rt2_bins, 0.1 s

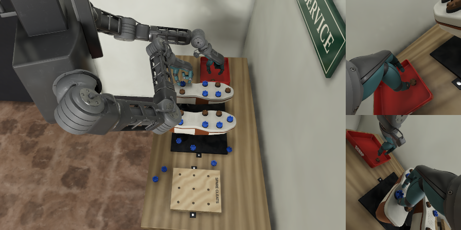R 453 128 169, 4 -26 -97, 99 -11 7, 22, tips 12 19 124, 16 68 125, 7 44 67, -10 42 60. L 659 242 74, -1 0 -100, -91 42 1, 22, tips 15 -22 124, 15 -73 125, 7 -44 74, -10 -40 66. Base. Camera 152 -757 1107, 16 60 -79, 96 -27 -1

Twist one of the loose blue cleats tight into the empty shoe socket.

0 126 129 129 134 129 152 200 129 128 128 128 128 128 127 128 130 128 128 129 128 128 128 128 128 128 197 128 128 128 128 128 128 128 128 128 128 128 128 128 128 128
